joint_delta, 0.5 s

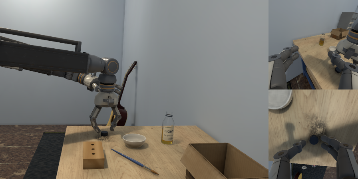R joints -26 84 257 0 -85 -164, 652 131 31, -1 0 -100, -98 -19 1, 40, tips 0 -29 145, 12 29 146, -12 29 146. L joints 27 76 104 81 -60 -7, 696 266 153, 79 -56 -26, -58 -82 1, 80, tips 0 49 145, 12 -48 146, -12 -48 146. Torso joints 615. Camera 562 -820 350, 20 97 -17, 98 -19 6

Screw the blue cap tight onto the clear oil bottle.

R501488502500513499490t500507499i500495500m500495500 L500500500500500500499t500500500i500500500m500500500
